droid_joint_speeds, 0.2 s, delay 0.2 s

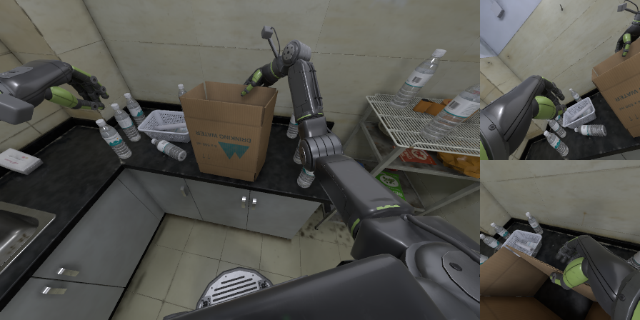R joints 68 14 -7 58 41 -85 40, 698 -176 1139, 4 73 -69, 95 -24 -20, 31, tips 16 23 125, 21 69 125, 4 68 125, -12 69 121, -28 71 109. L joints 134 72 -113 126 61 -41 54, 500 216 1247, 54 -21 -82, -77 28 -58, 2, tips 15 -42 125, 21 -66 125, 4 -51 126, -13 -51 122, -28 -104 102. Torso joints 466. Base. Head -13 49. Camera 100 -17 1433, 64 -15 -75, -23 -97 0

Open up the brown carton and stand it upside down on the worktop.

[0.22, 0.02, 0.00, -0.12, 0.01, -0.11, 0.01, 0.68, -0.006, 0.005, -0.001, 0.000, 0.000, 0.000, 0.000, 0.000, 0.000, 0.000, 0.000, 0.000, 0.000, 0.000, 0.000, 0.00, 0.00, 0.00, 0.00, 0.00, 0.00, 0.00, 1.00, 0.000, 0.000, 0.000, 0.002, 0.016, 0.000, 0.000, 0.000, 0.000, 0.000, 0.000, 0.000, 0.000, 0.000, 0.000, 0.000, 0.000, 0.000, 0.00, 0.00, 0.00]
